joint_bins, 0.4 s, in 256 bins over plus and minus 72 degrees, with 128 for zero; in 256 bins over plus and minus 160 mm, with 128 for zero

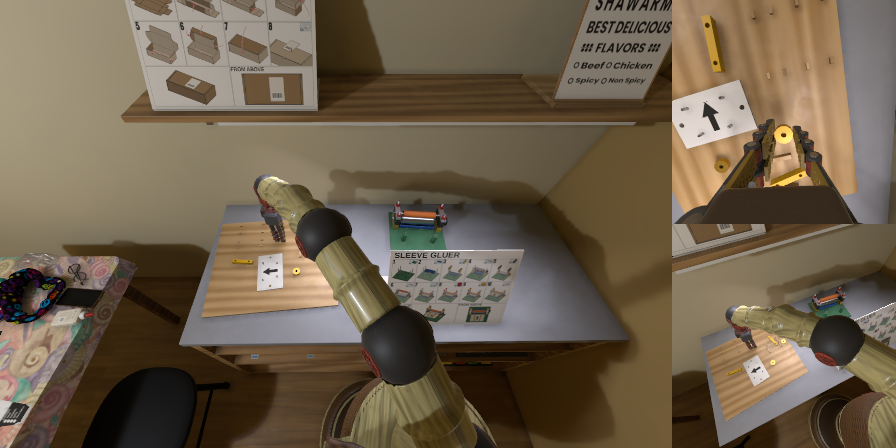R joints -46 56 16 47 0 59 -52, 592 573 76, 1 1 -100, 99 13 1, 28. Torso joints 268. Base. Camera 53 217 931, 60 13 -79, 22 -98 0

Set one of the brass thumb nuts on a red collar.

133 116 131 138 128 127 115 1 128 128 128 128
